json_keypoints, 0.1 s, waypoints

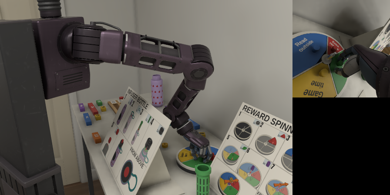R 416 -282 36, -3 -3 -100, 31 -95 2, 24, tips 13 21 104, 20 57 105, 6 57 105, -9 35 50, -18 34 46. Base. Camera -388 -830 596, 67 68 -31, 70 -71 -5
{"arm": {"points": [419.9, -278.4, 156.1, 409.1, -261.2, 35.8, 422.4, -302.7, 36.6], "thumb": [12.8, 20.9, 103.8], "index": [20.3, 56.9, 105.1], "middle": [5.7, 57.3, 104.8], "ring": [-8.7, 34.5, 50.4], "little": [-18.3, 33.7, 45.9]}, "base": [0.0, 0.0, 0.000]}

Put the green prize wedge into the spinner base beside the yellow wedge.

{"arm": {"points": [420.5, -279.2, 162.5, 409.4, -260.8, 42.2, 423.4, -304.7, 43.0], "thumb": [12.8, 18.1, 103.9], "index": [20.3, 57.3, 105.1], "middle": [5.6, 58.2, 104.9], "ring": [-8.8, 35.1, 52.9], "little": [-18.3, 33.6, 48.9]}, "base": [0.2, 0.3, 0.000]}
